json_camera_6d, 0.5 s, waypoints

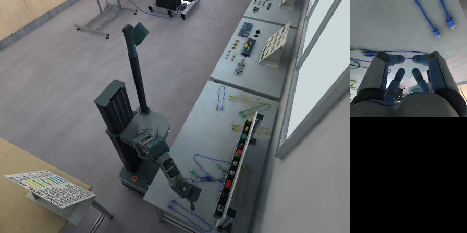R 67 431 1269, -7 22 97, -83 -56 7, 32, tips 0 -26 158, 26 0 158, 0 26 157, -26 0 158. Base. Camera 1385, -1 -59 -81
{"arm": {"position": [0.067, 0.431, 1.269], "rotation": [-0.555, 0.800, -0.226, -0.828, -0.556, 0.065], "gripper": 0.032, "thumb": [0.000, -0.026, 0.158], "index": [0.026, 0.000, 0.158], "middle": [0.000, 0.026, 0.157], "ring": [-0.026, 0.000, 0.158]}, "base": [0.000, 0.000, 0.000]}

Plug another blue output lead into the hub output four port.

{"arm": {"position": [0.013, 0.470, 1.254], "rotation": [-0.066, 0.966, -0.249, -0.929, -0.150, -0.337], "gripper": 0.032, "thumb": [0.000, -0.026, 0.158], "index": [0.025, 0.000, 0.158], "middle": [0.000, 0.027, 0.158], "ring": [-0.026, 0.000, 0.158]}, "base": [0.000, 0.000, 0.000]}
